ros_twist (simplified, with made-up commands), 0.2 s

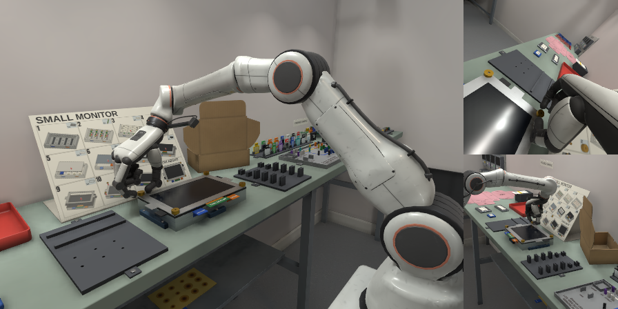R 685 188 43, 1 4 -100, -7 100 4, 12, tips 25 43 155, 25 90 157, 9 62 105, -14 57 94, -30 55 85. Base. Camera 11 531 339, 66 -71 -25, -73 -68 -2

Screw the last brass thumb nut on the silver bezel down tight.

twist: {linear: {x: -0.001, y: 0.003, z: 0.002}, angular: {x: 0.01, y: -0.01, z: 1.14}}
gripper: {position: 0.004}
thumb: {thumb_x: 0.000, thumb_y: 0.025, thumb_z: 0.000}
index: {index_x: -0.003, index_y: -0.027, index_z: 0.000}
middle: {middle_x: 0.000, middle_y: 0.000, middle_z: 0.000}
ring: {ring_x: 0.000, ring_y: 0.000, ring_z: 0.000}
little: {little_x: 0.000, little_y: 0.000, little_z: 0.000}
cmd_vel: {linear: {x: 0.000, y: 0.000}, angular: {z: 0.00}}
